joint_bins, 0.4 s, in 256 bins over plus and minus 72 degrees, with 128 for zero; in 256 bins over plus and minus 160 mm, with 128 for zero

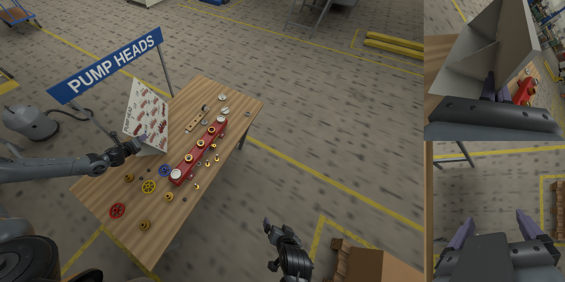R joints -29 18 -14 131 6 -72 17, 348 -220 1009, 48 0 -88, 0 -100 0, 94. L joints 48 85 -106 100 27 -24 -54, 464 556 1036, 83 17 -53, 47 -74 48, 7. Torso joints 627. Base. Head 25 60. Camera 221 28 1744, 46 21 -86, 42 -91 0

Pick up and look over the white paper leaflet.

128 128 128 128 128 128 128 255 125 133 126 116 130 160 124 0 128 128 128 128 128 128
